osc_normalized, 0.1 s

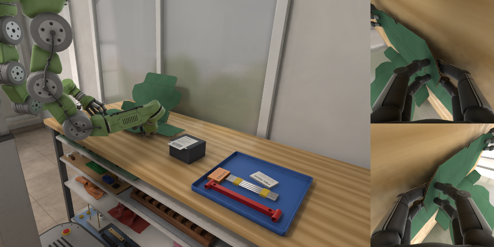R 497 -180 30, 42 63 -66, 10 69 72, 2, tips 19 -7 147, 18 11 147, -18 10 147, -18 -14 146. L 502 190 30, 40 -64 -66, -9 69 -72, 6, tips 19 10 147, 18 -12 147, -18 -10 147, -18 12 148. Base. Camera -317 -994 508, 77 53 -36, 58 -81 3

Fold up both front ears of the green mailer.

[-0.002, -0.005, -0.011, 0.007, 0.015, -0.008, 1.00, 0.000, -0.006, -0.004, 0.000, 0.029, -0.004, 0.000, -0.009, 0.000, 0.000, 0.008, 0.000, 0.002, 0.003, -0.005, 0.000, 0.000, 0.000, 1.00, 0.000, -0.013, 0.001, 0.000, 0.000, 0.000, 0.000, 0.010, 0.000, 0.000, 0.000, 0.000, 0.000, 0.000, 0.000]
